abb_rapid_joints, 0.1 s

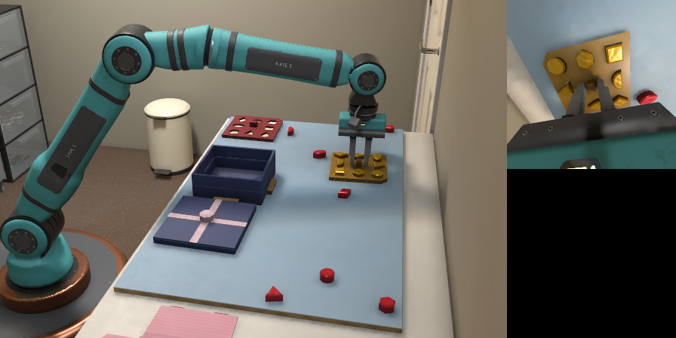R joints -18 30 70 0 80 -83, 903 269 38, 0 0 -100, -98 -19 0, 23. Base. Camera 1129 -1039 695, -32 83 -46, 93 36 -1
MoveAbsJ [-17.7,29.5,70.1,-0.1,80.2,-83.3], vmax, fine, tool0;
g_MoveTo 22.9;
Set_base [0.0,0.0,0.0];

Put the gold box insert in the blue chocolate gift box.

MoveAbsJ [-17.7,29.6,70.1,-0.1,80.2,-83.3], vmax, fine, tool0;
g_MoveTo 18.9;
Set_base [0.1,-0.2,0.0];
